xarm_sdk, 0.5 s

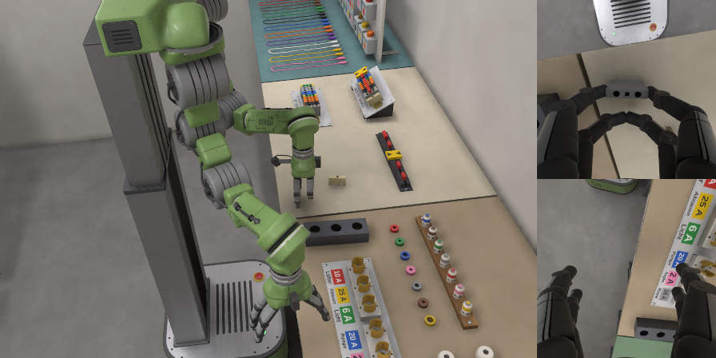R 220 -562 142, 0 0 -100, 98 22 0, 126, tips 18 -74 147, 18 74 147, -18 74 147, -18 -74 147. L 317 -69 39, 0 -1 -100, 17 98 0, 45, tips 18 31 147, 18 -30 147, -18 -5 139, -18 5 139. Base. Camera 190 -1174 1057, 2 76 -65, 99 -8 -7
right.set_servo_cartesian([220.3, -561.5, 141.6, 179.9, -0.2, 102.5])
right.set_gripper_position(850)
right.move_thumb(18.4, -73.9, 146.7)
right.move_index(18.4, 73.7, 146.7)
right.move_middle(-18.4, 73.7, 146.7)
right.move_ring(-18.4, -73.7, 146.7)
left.set_servo_cartesian([317.2, -68.5, 39.3, -179.7, 0.2, 170.0])
left.set_gripper_position(305)
left.move_thumb(18.0, 31.0, 146.6)
left.move_index(18.4, -30.2, 146.6)
left.move_middle(-18.4, -5.3, 138.7)
left.move_ring(-18.4, 5.3, 139.1)
base.move(0.0, 0.0, 0.0)

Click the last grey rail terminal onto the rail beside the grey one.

right.set_servo_cartesian([220.2, -561.5, 141.7, 179.9, -0.2, 102.5])
right.move_index(18.4, 73.6, 146.7)
right.move_middle(-18.4, 73.6, 146.7)
right.move_ring(-18.4, -73.6, 146.7)
left.set_servo_cartesian([333.2, -34.2, 101.7, -179.7, 0.2, 163.1])
left.set_gripper_position(199)
left.move_thumb(18.8, -19.9, 116.1)
left.move_index(18.4, 34.8, 94.5)
left.move_middle(-18.4, 32.9, 106.5)
left.move_ring(-18.4, -33.4, 106.1)
